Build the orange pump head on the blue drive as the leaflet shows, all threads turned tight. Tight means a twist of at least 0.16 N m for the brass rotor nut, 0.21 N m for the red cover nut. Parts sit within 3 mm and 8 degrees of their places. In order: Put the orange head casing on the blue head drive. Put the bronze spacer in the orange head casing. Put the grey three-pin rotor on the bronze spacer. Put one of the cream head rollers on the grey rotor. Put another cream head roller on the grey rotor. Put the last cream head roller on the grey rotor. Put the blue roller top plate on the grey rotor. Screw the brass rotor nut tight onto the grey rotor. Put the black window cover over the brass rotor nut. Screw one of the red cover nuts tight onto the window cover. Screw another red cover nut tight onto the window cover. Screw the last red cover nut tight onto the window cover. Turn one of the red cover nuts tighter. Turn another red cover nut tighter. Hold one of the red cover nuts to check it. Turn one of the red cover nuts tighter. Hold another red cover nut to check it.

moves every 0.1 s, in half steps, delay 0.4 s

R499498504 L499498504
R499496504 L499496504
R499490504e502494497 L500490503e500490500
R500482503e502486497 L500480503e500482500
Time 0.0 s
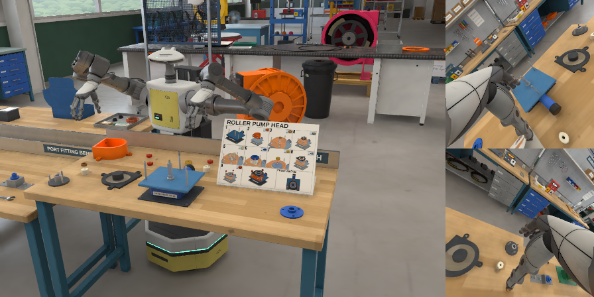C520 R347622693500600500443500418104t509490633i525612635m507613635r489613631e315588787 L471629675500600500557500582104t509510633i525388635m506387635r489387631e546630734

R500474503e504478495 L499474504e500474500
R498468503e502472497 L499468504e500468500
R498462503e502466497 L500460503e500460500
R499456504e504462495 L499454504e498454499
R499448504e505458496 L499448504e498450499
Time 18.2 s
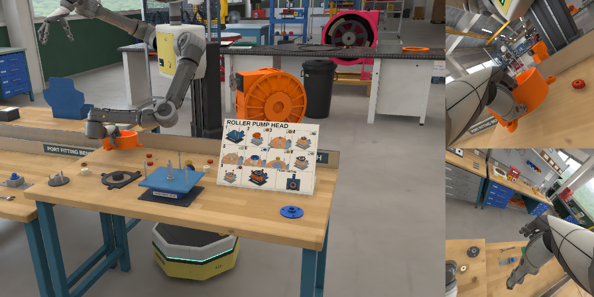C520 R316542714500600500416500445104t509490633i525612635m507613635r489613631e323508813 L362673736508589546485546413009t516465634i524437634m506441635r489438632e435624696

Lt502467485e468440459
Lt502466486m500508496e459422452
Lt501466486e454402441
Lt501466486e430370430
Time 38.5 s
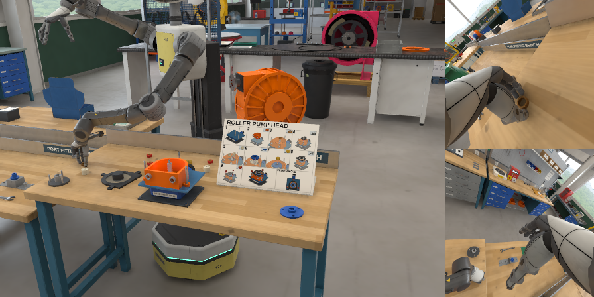C520 R316542714500600500416500445104t509490633i525612635m507613635r489613631e323508813 L322691718500600500565500424033t515473634i525424635m506424635r489457571e420615696

Lt501486496i499506498m500505498r500500497
Lt501485495i499507498m500506497r500500497
Lt501486496i499509498m500508497r500500497
Lt501486496r500500497
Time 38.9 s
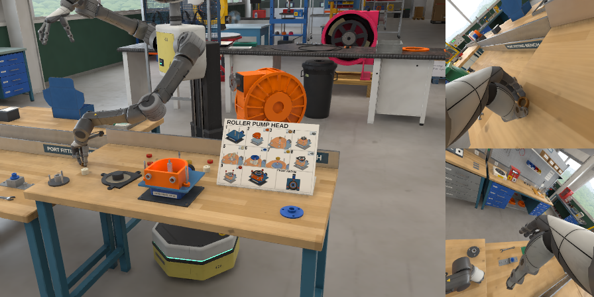C520 R316542714500600500416500445104t509490633i525612635m507613635r489613631e323508813 L322691718500600500565500424024t515470635i526430636m506430636r489457571e420615696

Lt501486496m500507498r500500497
Lt501486496r500499497
Lt501486497r500499497
Lt501486496r500499497
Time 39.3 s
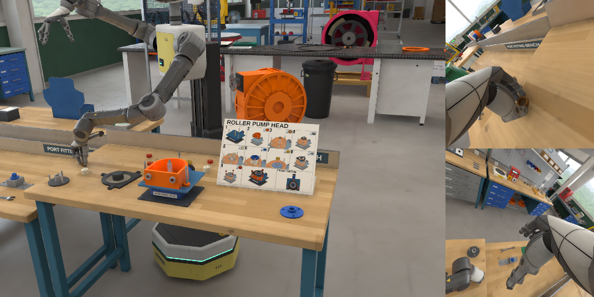C520 R316542714500600500416500445104t509490633i525612635m507613635r489613631e323508813 L322691718500600500565500424021t516468634i526430635m507430635r489457568e420615696

Lt501486496
L502494504t501485496r500499498
L503480502t501486496
L506464499t501486496r500498499
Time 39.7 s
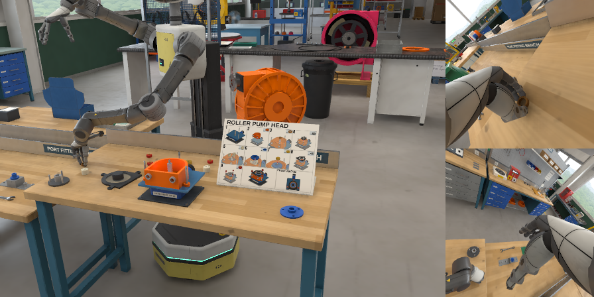C520 R316542714500600500416500445104t509490633i525612635m507613635r489613631e323508813 L322691718500600500565500424021t516468634i526430636m507430635r489456563e420615696

L517448490t501486496e515478469
L532438481t501486496
L551436468t501486496
L568438458t501486496
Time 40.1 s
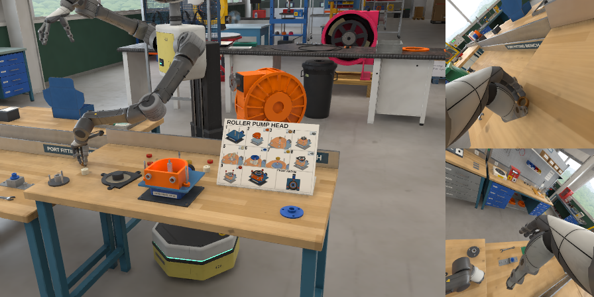C520 R316542714500600500416500445104t509490633i525612635m507613635r489613631e323508813 L322690718500600500565500424021t515468634i526430636m507431635r489455561e420615695

L576442452t501486496
L580448450t501486496
L583454449t501486496
L584458448t501486496
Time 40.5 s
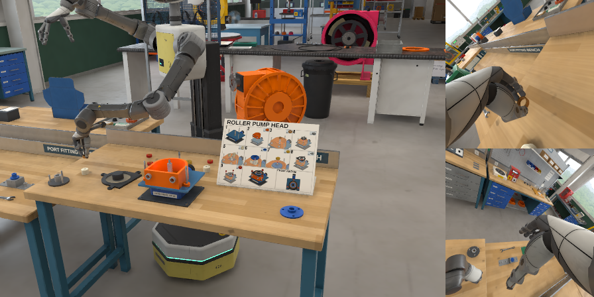C520 R316542714500600500416500445104t509490633i525612635m507613635r489613631e323508813 L328677713500600499565500424021t515468634i526430636m507431635r489453560e429610686

L585462446t501486496
L583464445t501486496
L586466444t501486496
L586468444t501486496
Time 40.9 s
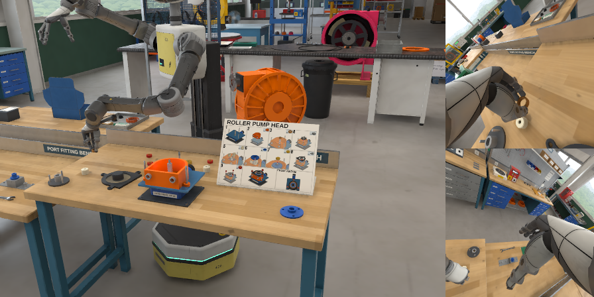C520 R317542714500600500416500445104t509490633i525612635m507613635r489613631e323508813 L345666702499600499565500424021t515468634i526430636m507431635r489453560e447604676

L586470444t501486496
L586470444t501486496e568450488
L588472446t501486496e566448492
L586474444t501486496e562450496
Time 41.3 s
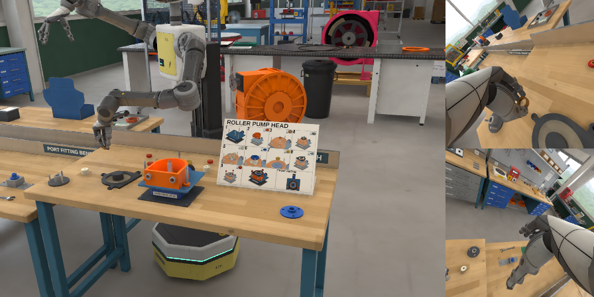C520 R317542714500600500416500445104t509490633i525612635m507613635r489613631e323508813 L364658689499600499565500424021t515468634i526430636m507431635r489453560e465595669

L587476443t501486496
L587476443t501486496
L589478444t501486496
L589480444t501486496
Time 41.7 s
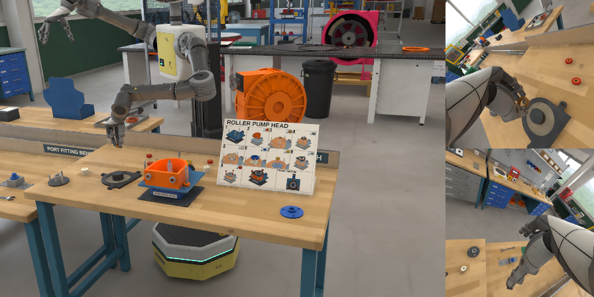C520 R317542714500600500416500445104t509490633i525612635m507613635r489613631e323508813 L383652676499600499565500424021t515468634i526430636m507431635r489453560e482584667

L589482444t501486496
L589484444t501486496
L589486444t501486496
L586490444t501486496e520472507
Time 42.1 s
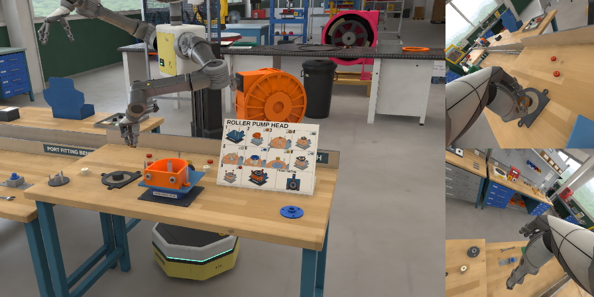C520 R317542714500600500416500445104t509490633i525612635m507613635r489613631e323508813 L402647663499600500565500424021t515468634i526430636m507431635r489453560e496573668

L585494446t501486496e514478505
L583498449t501486496e514488505
Re503506492 L571508458t501486496e508504503
L555514466t501486496e502512501
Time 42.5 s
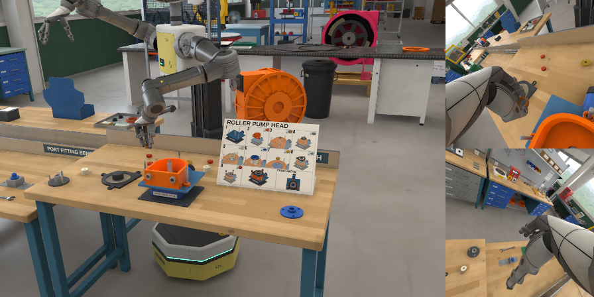C520 R317542714500600500416500445104t509490633i525612635m507613635r489613631e323508813 L421644650499600500565500424021t515468634i526430636m507431635r489453560e506563670

L533522482t501486496
L512526497t501486496
L502512501t501486496
Lt501486496
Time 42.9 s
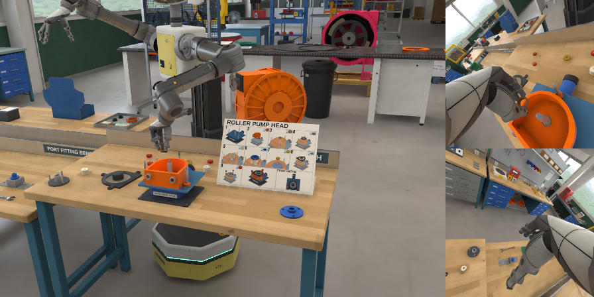C520 R317542714500600500416500445104t509490633i525612635m507613635r489613631e323509813 L439645638499600500565501424021t515468634i526430636m507431635r489453560e510559672

Lt501486496
Lt501486496
Lt501486496
Lt501486496
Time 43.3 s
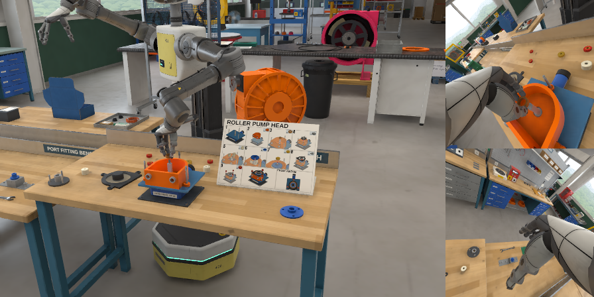C520 R317542714500600500416500445104t509490633i525612635m507613635r489613631e323509813 L443649635500600500565500424021t515468634i526430636m507431635r489453560e510562672

Lt501486496
L500500503t501486496
L502504504t501486496
L502510504t501486496
L502512504t501486496
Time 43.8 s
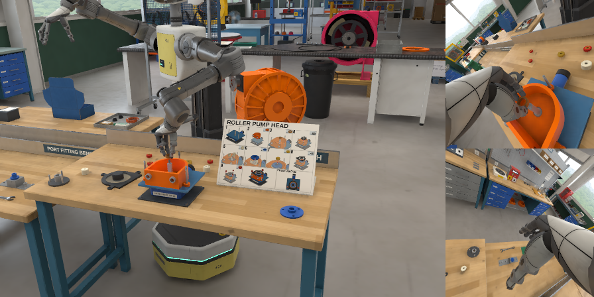C520 R317542714500600500416500445104t509490633i525612635m507613635r489613631e323509813 L443649635500600500565500424021t515468634i526430636m507431635r489453560e510562672

L499514504t501486496
L500514503t501486496
L502514504t501486496
L502514504t501486496
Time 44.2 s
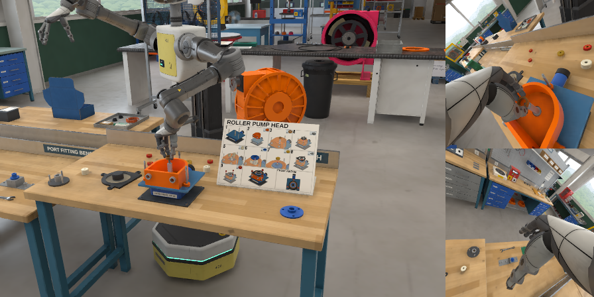C520 R317542714500600500416500445104t509490633i525612635m507613635r489613631e323509813 L443651635500600500565500424021t515468634i526430636m507431635r489453560e509563672

L502514504t501486496
L500514503t501486496
L500522503t501486496
L500530503t501486496
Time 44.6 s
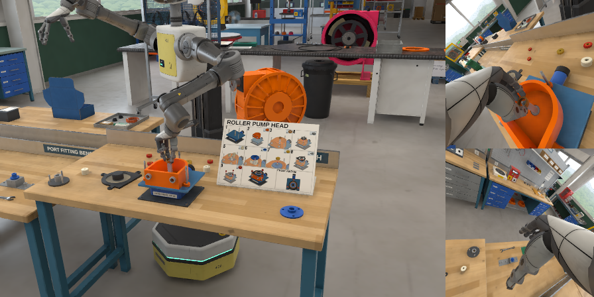C520 R316542714500600500416500445104t509490633i525612635m507613635r489613631e323509813 L443655635500600500565500424021t515468634i526430636m507431635r489453560e509566672

L500532503t501486496
L499532504t501486496
L502532504t501486496
L502530504t501486496
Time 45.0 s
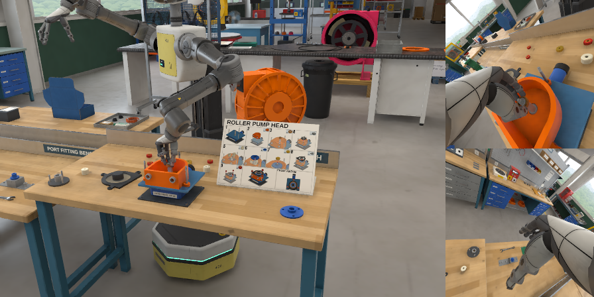C520 R317542714500600500416500445104t509490633i525612635m507613635r489613631e323509813 L443660635500600500565500424021t515468634i526430636m507431635r489453560e508570672

L502522504t501486496
L500514503t501486496
L500508503t501486496
L500504503
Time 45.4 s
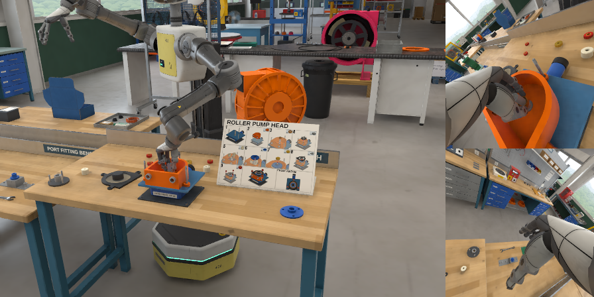C520 R317542714500600500416500445104t509490633i525612635m507613635r489613631e323509813 L443668635500600500565500424021t515468634i526430636m507431635r489453560e506576672

hold
hold
hold
Lt501493498i499504499m500503499
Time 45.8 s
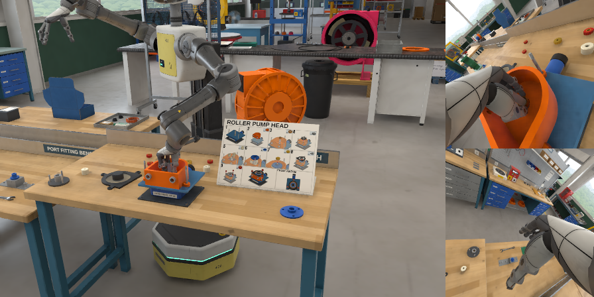C520 R316542714500600500416500445104t509490633i525612635m507613635r489613631e323509813 L443672635500600500565500424021t515468634i526430636m507431635r489453560e505579673

L502498504t500501500i500501500m500501500
Li500499500m500499500
Li500499500
L500498503t500500499i500499500m500499500
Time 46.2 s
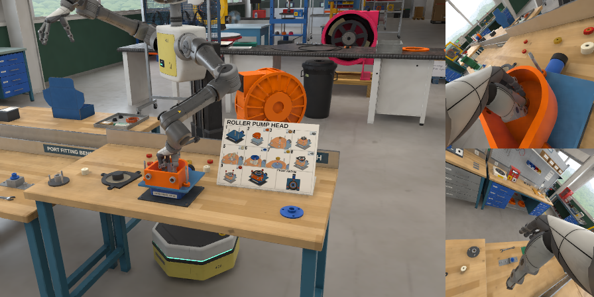C520 R317542714500600500416500445104t509490633i525612635m507613635r489613631e323509813 L443672635500600500565500424021t515468634i526430636m507431635r489453560e505580673

Lt500501500i500498500m500499500
Lt499505500i500495500m500495500
Lt499507500i500493500m500492500r500502505
Lm500494500r500503507
Lr500503507
Lr500501506
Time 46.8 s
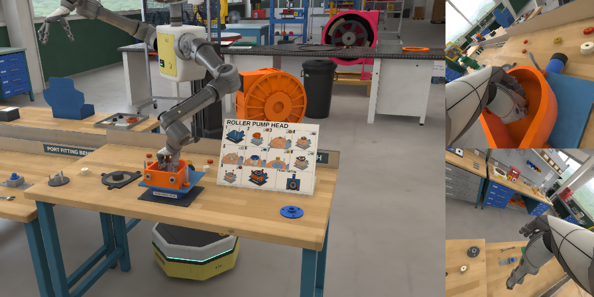C520 R317542714500600500416500445104t509490633i525612635m507613635r489613631e323509813 L443672635500600500565500424026t515471634i526428636m507429636r489453560e505580673

hold
L500488503
L500472503r500500501
L502452504e503466492
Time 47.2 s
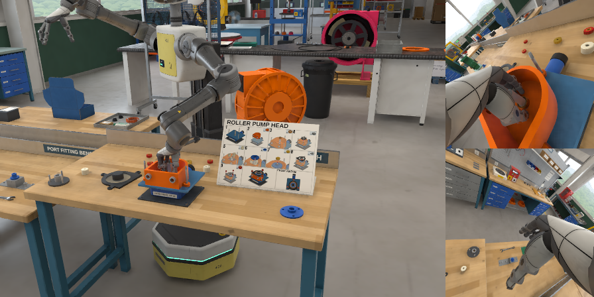C520 R317542714500600500416500445104t509490633i525612635m507613635r489613631e323509813 L443672635500600500565500424039t514477634i526421636m507421636r489456567e505580673

L502434504
L499418504
L499404504500496500500
L484412508500486500500t500502500i499498500m500498500
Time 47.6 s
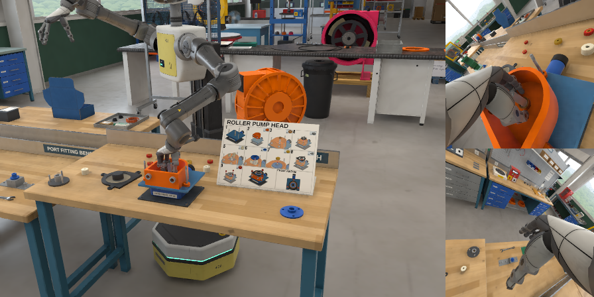C520 R317542714500600500416500445104t509490633i525612635m507613635r489613631e323509813 L443669635500600500565500424040t514477634i526421636m507421636r489456571e506578672

L451436516502474501500
L425464521502468501500
L412484524500466500500
L408498524500464500500
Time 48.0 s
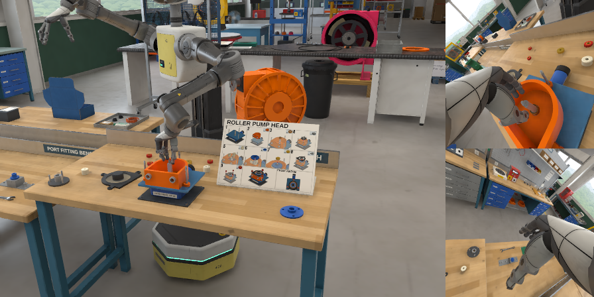C520 R317542714500600500416500445104t509490633i525612635m507613635r489613631e323509813 L443653635500600499566499425040t514477634i526421636m507421636r489457571e510564672

L407504525500464503500e472518487
L407508528500464503500e474520488
L407510528499462502500
L408512526499464502500
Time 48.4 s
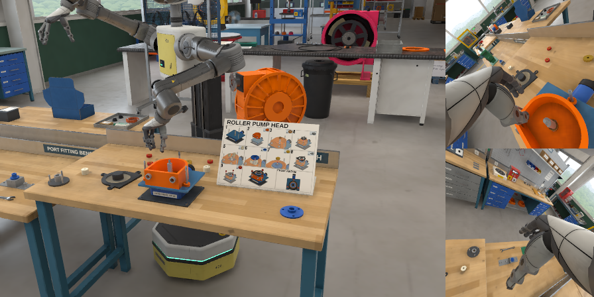C520 R317542714500600500416500445104t509490633i525612635m507613635r489613631e323509813 L428644639501600500581499441044t514479634i525419636m507420636r489457571e509559672

L408512526498464503500
L407516528498464503500
L405516527498464503500
L405516527499464502500
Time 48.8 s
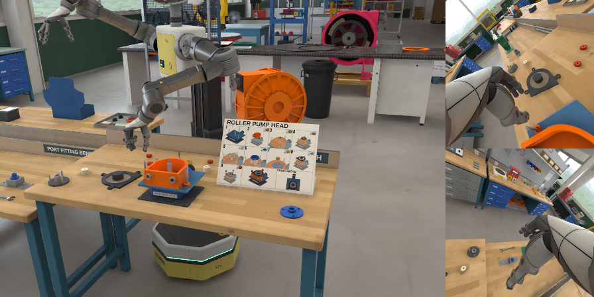C520 R317542714500600500416500445104t509490633i525612635m507613635r489613631e323509813 L408646644501600501594499466044t514479634i525419636m507419636r489457571e503562669

L405518527497464500500
L408520526496464502500
L407520528498464503500
L408522526499464502500
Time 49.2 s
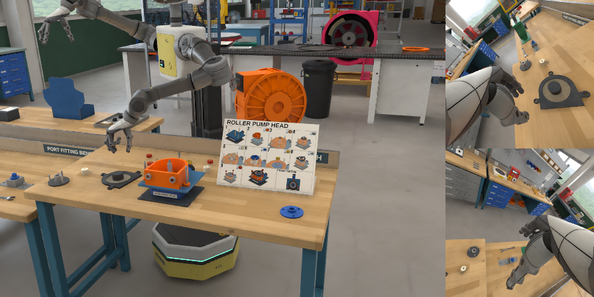C520 R316542714500600500416500445104t509490633i525612635m507613635r489613631e323509813 L388649649501600501600499493044t514479634i525419636m507419636r489457571e494572667

L408522526497464500500
L408524526497464500500
L408524526497464500500
L408526526497464500500
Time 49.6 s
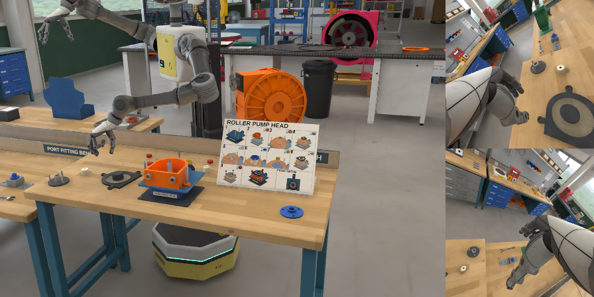C520 R316542714500600500416500445104t509490633i525612635m507613635r489613631e323509813 L368653655500600501598499520044t514479634i525419636m507419636r489457571e480590668

L410526528497464500500
L410528528497464500500
L410528528496464499500
L413530527496464499500
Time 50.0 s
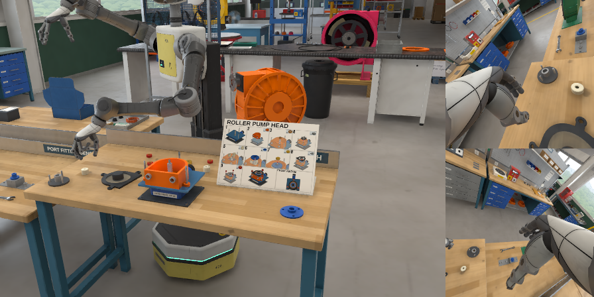C520 R316542714500600500416500445104t509490633i525612635m507613635r489613631e323509813 L348659659500600501589499546044t514479634i525419636m507419636r489457571e460606674

L413534527497464500500
L424536526497466500500
L438534524497472500500
L458532516497480500500
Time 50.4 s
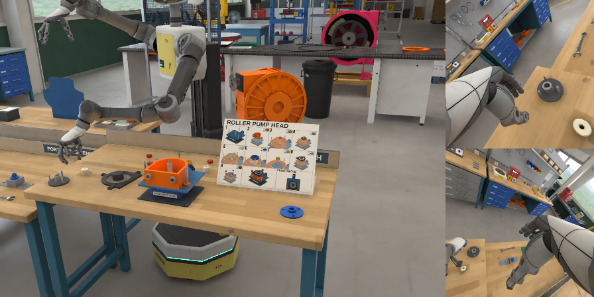C520 R316542714500600500416500445104t509490633i525612635m507613635r489613631e323509813 L328665664500600501573499568044t514479634i525419636m507419636r489457571e436615685

L481530508497488500500
L496522505
hold
hold
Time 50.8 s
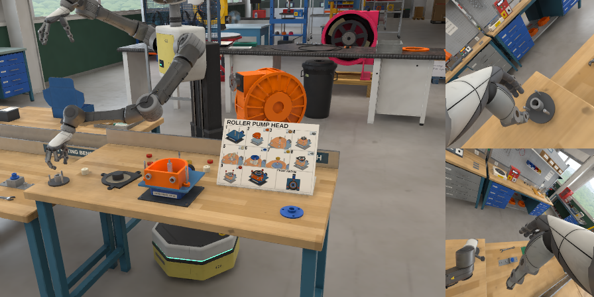C520 R316542714500600500416500445104t509490633i525612635m507613635r489613631e323509813 L311673669500600501554499584044t514479634i525419636m507419636r489457571e415616700

hold
hold
L500512503
L500526503
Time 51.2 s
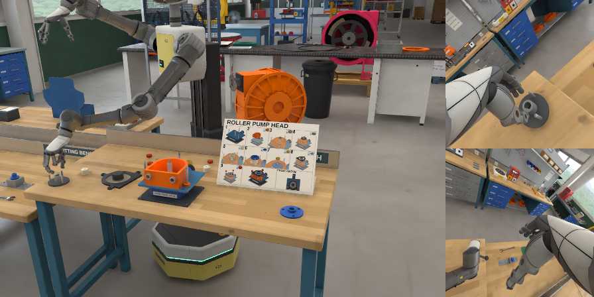C520 R316542714500600500416500445104t509490633i525612635m507613635r489613631e323509813 L308678670500600500549500587044t514479634i525419636m507419636r489457571e410616704

L500532503
L502532501
L503528502
L503520502
